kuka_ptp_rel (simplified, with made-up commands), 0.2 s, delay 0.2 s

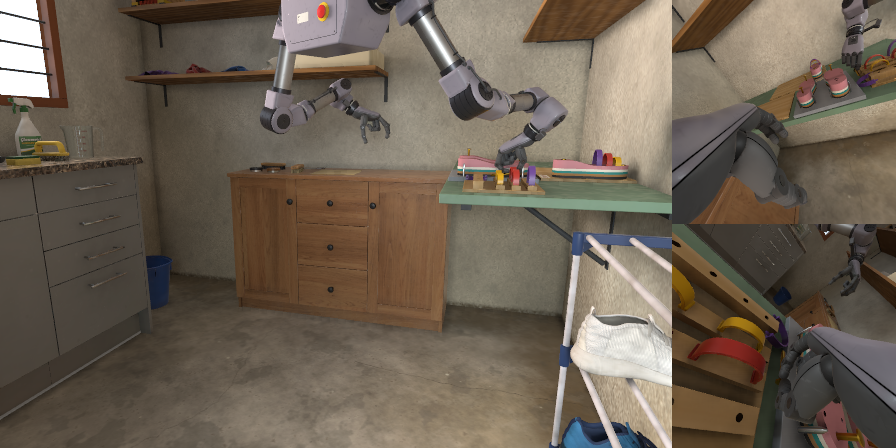R joints 17 24 78 65 -96 -109, 472 -332 894, 22 10 -97, -25 97 4, 0, tips 15 39 108, 21 52 109, 5 44 65, -12 42 56, -27 38 53. L joints -12 13 131 42 -73 -20, 399 192 1004, 10 -26 -96, -80 55 -23, 74, tips 15 -2 125, 25 -91 126, 5 -91 125, -11 -40 66, -27 -38 59. Torso joints 587. Base. Camera -932 -1017 1049, 66 72 -22, 74 -68 0

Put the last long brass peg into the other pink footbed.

R: PTP_REL {A1 0.07, A2 0.12, A3 0.02, A4 0.12, A5 -0.08, A6 0.05}
R: SET_little({little_x -0.2, little_y 0.9, little_z -0.6})
L: GRIP(74.2)
